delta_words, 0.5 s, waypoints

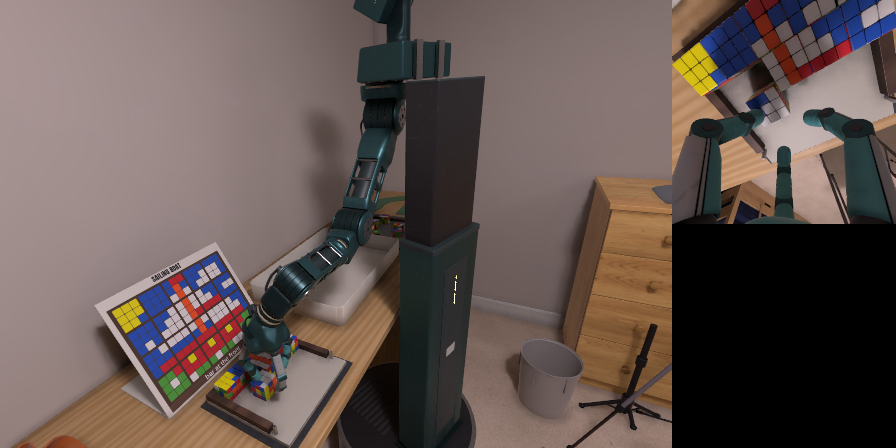R -180 584 570, 0 100 0, 100 0 2, 54, tips 0 -36 153, 30 17 152, -30 17 152. Base. Camera 1443, -3 38 93, 100 7 0

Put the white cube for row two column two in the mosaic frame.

R right 39 down 18 near 10 tipaway 0 open 2i501500500m500500500 B500500500
